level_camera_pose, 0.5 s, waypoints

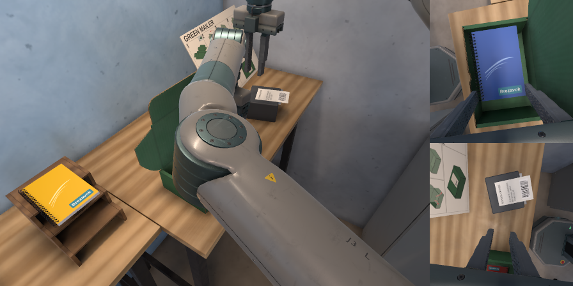R 108 360 722, 0 100 0, 81 0 -59, 34. L -4 477 527, -10 99 -13, -81 0 59, 98. Base. Camera 574, -2 67 74, 100 3 0
R527590431500600500581500441034 L499619382490599487419500559098 B500500500

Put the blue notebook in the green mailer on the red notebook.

L498631383490599487419500559092
